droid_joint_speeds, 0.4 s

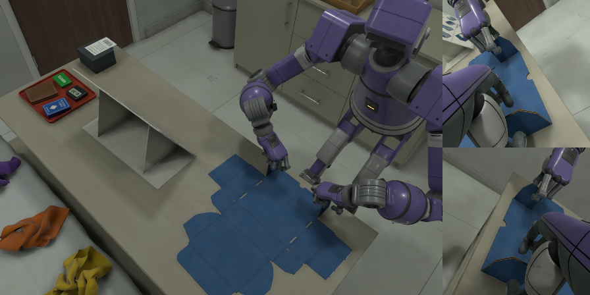R joints 53 37 -24 118 73 -89 -38, 409 -109 47, 1 0 -100, 9 100 0, 25, tips 16 19 107, 17 75 108, 6 44 70, -10 40 65. L joints 53 38 -25 118 74 -88 -39, 409 110 47, 1 -1 -100, -9 100 -1, 25, tips 16 -19 106, 16 -74 108, 6 -44 70, -10 -40 65. Torso joints 388. Base. Camera 1121 340 1121, -45 -45 -77, -73 69 3

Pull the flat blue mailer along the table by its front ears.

[0.14, -0.02, 0.08, 0.09, 0.10, -0.18, 0.16, 0.73, 0.000, 0.000, 0.000, 0.000, 0.000, 0.000, 0.000, -0.001, 0.006, 0.000, 0.000, 0.003, 0.16, 0.01, 0.04, 0.09, 0.12, -0.14, 0.17, 0.74, 0.000, 0.000, 0.000, 0.000, 0.000, 0.000, 0.000, 0.003, 0.006, 0.000, 0.000, 0.000, 0.000, 0.000, 0.000, 0.000]
